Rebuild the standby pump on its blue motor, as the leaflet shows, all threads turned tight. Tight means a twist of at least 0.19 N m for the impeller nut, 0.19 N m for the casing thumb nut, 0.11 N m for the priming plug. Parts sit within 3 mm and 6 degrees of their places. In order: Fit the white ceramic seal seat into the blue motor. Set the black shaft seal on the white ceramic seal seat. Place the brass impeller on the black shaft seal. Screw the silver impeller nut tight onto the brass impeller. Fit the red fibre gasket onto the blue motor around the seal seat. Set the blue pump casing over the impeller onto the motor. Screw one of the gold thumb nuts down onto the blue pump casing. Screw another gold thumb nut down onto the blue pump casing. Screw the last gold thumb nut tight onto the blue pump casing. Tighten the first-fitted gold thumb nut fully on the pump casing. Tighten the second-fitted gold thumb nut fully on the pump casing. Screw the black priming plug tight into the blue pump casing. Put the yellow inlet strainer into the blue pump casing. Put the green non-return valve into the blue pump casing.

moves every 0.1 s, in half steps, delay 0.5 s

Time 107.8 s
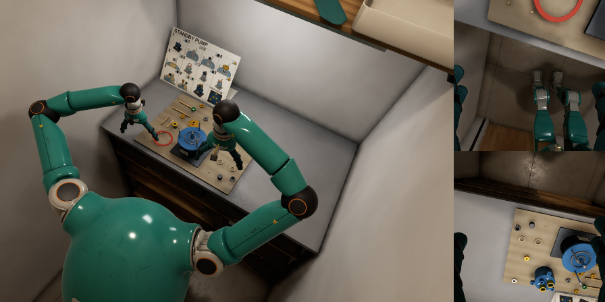C555 R515697377499600501404499527126t500425646i512574647m488574647e565662326 L434745437500600500596500473126t500575645i512426647m488426647e363698416

hold
L485490516
L462476541
L439464564
L426456576
L427456575
L439462564
L460476540
L483490517
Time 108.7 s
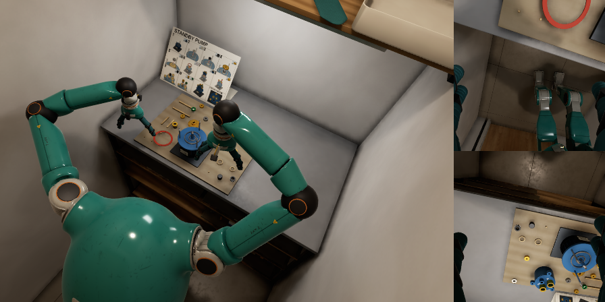C555 R515697377499600501404499527126t500425646i512574647m488574647e565662326 L427741444500600500596500473126t500575645i512426647m488426647e360698414

L496498505
L500500500
hold
B500500498
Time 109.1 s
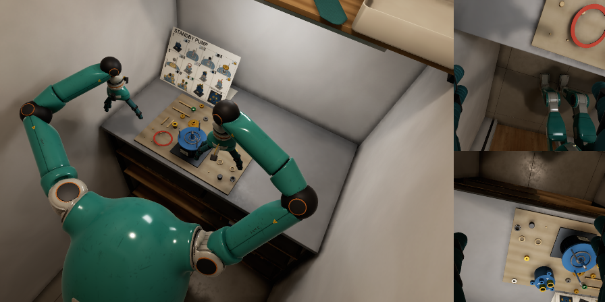C555 R515697377499600501404499527126t500425646i512574647m488574647e565662326 L414733458500600499596499474126t500575645i512426647m488426647e358696412

B500502491
B499503482
B499505473
B499506465
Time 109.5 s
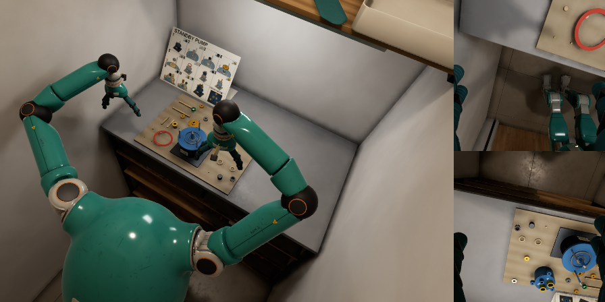C555 R515697377499600501404499527126t500425646i512574647m488574647e565662326 L413733458500600500596500473126t500575645i512426647m488426647e358696412

B499508457
B499509449
B498511442
B498512437
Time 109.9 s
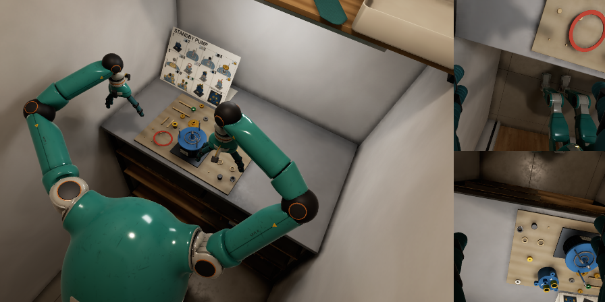C555 R517697374499600501405499531126t500425646i512574647m488574647e565662321 L419733460500600500595500469126t500575645i512426647m488426647e362696417

B498512431
B499513427
B498514423
B498515420
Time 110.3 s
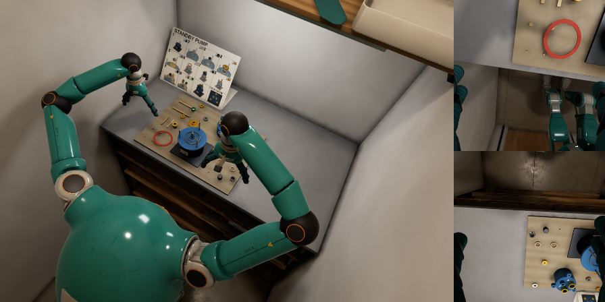C555 R522697364499600501411499545126t500425646i512574647m488574647e561662305 L438733463500600500589500455126t500575645i512426647m488426647e374696429

B498515418
B498515417
B498515417
B499515417
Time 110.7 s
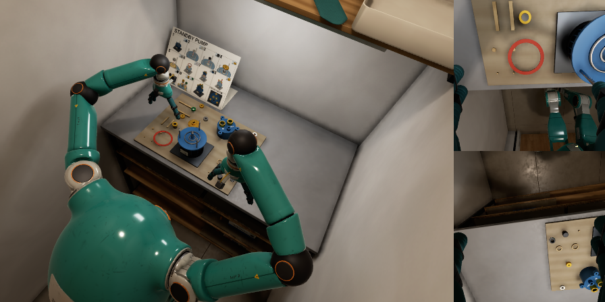C555 R526697348500600501422499563126t500425646i512574647m488574647e552662282 L465733464500600500578500437126t500575645i512426647m488426647e396696444

B499514420
B498513424
B498513427
B498513432
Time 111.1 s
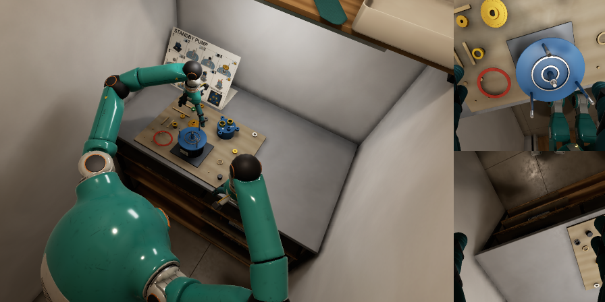C555 R527697329500600501440499580126t500425646i512574647m488574647e535662259 L496733456500600500560500420126t500575645i512426647m488426647e424696454

B498511438
B499510444
B499509451
B499507460
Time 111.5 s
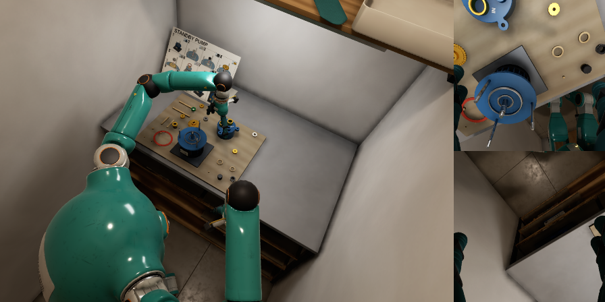C555 R523697312500600501460499592126t500425646i512574647m488574647e515662242 L523733443500600500540500408126t500575645i512426647m488426647e452696457

B499506468
B499504476
B499503484
hold
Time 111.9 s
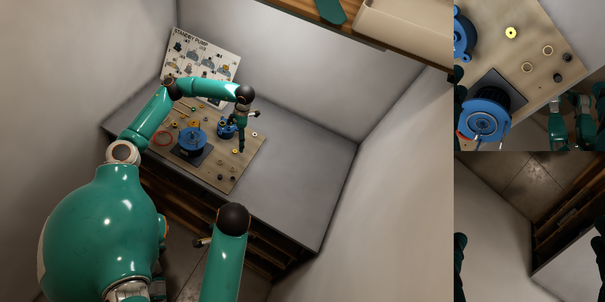C555 R518697300500600501477499597126t500425646i512574647m488574647e498662232 L540733429500600500524500403126t500575645i512426647m488426647e473696456

hold
hold
hold
hold
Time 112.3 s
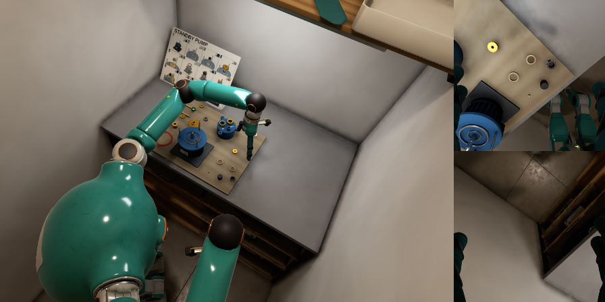C555 R515697296500600501484499599126t500425646i512574647m488574647e490662229 L547733422500600500516500401126t500575645i512426647m488426647e482696454

hold
hold
hold
hold
hold
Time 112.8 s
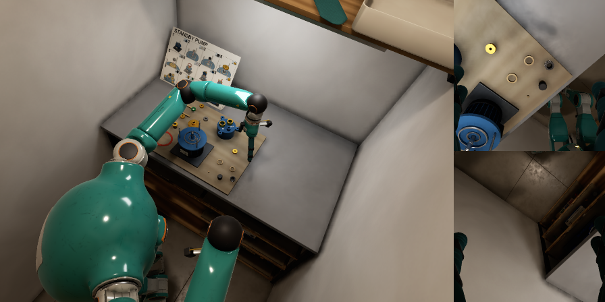C555 R515697295500600501484499599126t500425646i512574647m488574647e490662229 L547733422500600500516500401126t500575645i512426647m488426647e482696454

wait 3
L510518526t500497500i500503500m500503500
L520536552t500488500i500512500m500512500
L525550568t500488500i500512500m500512500
L526552573t500490500i500511500m500511500
L527552575t500493500i500511500m500511500
L528552574t500494500i500511500m500511500
L528554574501498498500t500494500i500511500m500511500
L528554574t500494499i500511499m500511499
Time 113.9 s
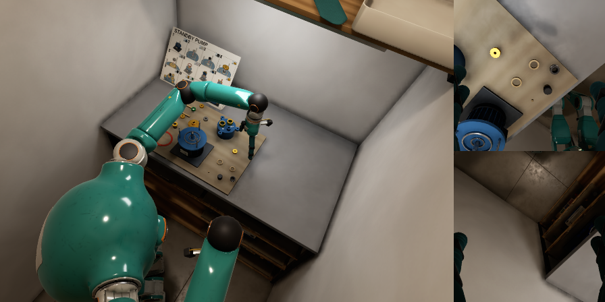C555 R515697295500600501484499599126t500425646i512574647m488574647e490662229 L549738429500600500516500401117t500568646i512434647m488434647e481699455

L528552574t500493500i500511495m500511495
L528552574t500492500i500512490m500512490
L529552575t500491499i500513485m500513485
L528552574t500491495i500511488m500511488
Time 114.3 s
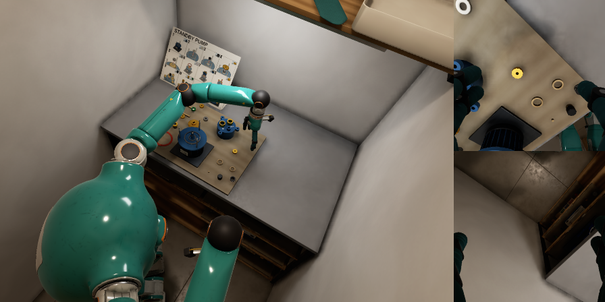C555 R515697295500600501484499599126t500425646i512574647m488574647e490662229 L555750445499600500516500401094t500558646i512447647m488447647e482704455

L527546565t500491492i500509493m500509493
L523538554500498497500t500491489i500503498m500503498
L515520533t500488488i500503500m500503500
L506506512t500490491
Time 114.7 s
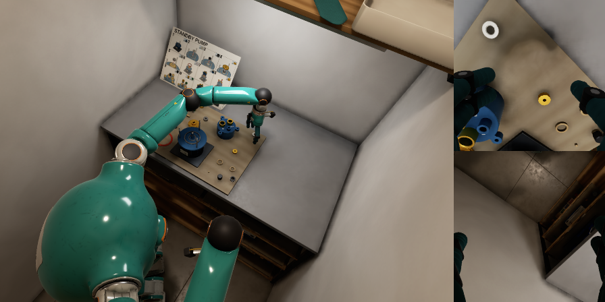C555 R515697295500600501484499599126t500425646i512574647m488574647e490662229 L561761461499600500517500401070t500550646i512462640m488462640e488709452

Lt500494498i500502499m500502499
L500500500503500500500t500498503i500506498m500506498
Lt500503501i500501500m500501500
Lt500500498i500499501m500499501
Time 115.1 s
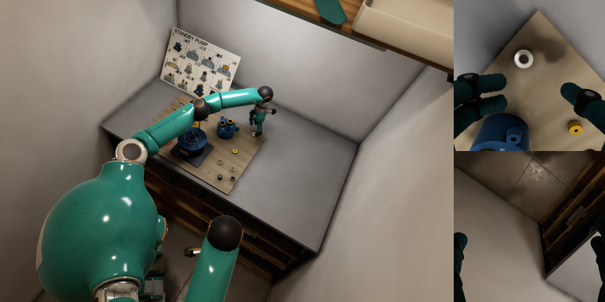C555 R515697295500600501484499599126t500425646i512574647m488574647e490662229 L565771474500600499518499402048t500537636i512472631m488472631e498714443

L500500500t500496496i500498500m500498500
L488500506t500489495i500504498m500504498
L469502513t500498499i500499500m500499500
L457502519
